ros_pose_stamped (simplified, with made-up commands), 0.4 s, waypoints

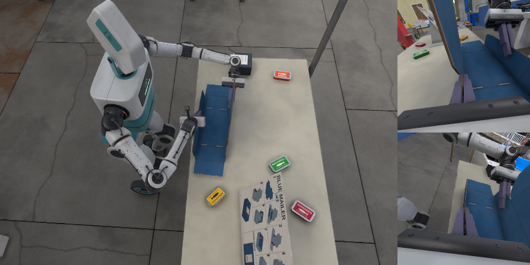R 383 49 862, 9 77 -64, 99 1 15, 3. L 554 126 843, 0 -89 -46, -100 0 -1, 3. Base. Camera 553 -804 2208, -10 47 -87, 99 15 -3
right_pose: {position: {x: 0.3828, y: 0.0487, z: 0.8622}, orientation: {x: -0.615, y: -0.663, z: -0.344, w: 0.253}}
right_gripper: {position: 0.0032}
left_pose: {position: {x: 0.5543, y: 0.1262, z: 0.8427}, orientation: {x: 0.603, y: -0.604, z: 0.371, w: 0.366}}
left_gripper: {position: 0.0025}
base: {forward: 0.0000, left: 0.0000, turn_left: 0.000}

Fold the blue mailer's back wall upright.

right_pose: {position: {x: 0.3831, y: 0.0481, z: 0.8609}, orientation: {x: -0.619, y: -0.659, z: -0.343, w: 0.254}}
right_gripper: {position: 0.0247}
left_pose: {position: {x: 0.5550, y: 0.1270, z: 0.8388}, orientation: {x: 0.603, y: -0.604, z: 0.372, w: 0.366}}
left_gripper: {position: 0.0002}
base: {forward: 0.0001, left: 0.0000, turn_left: 0.000}
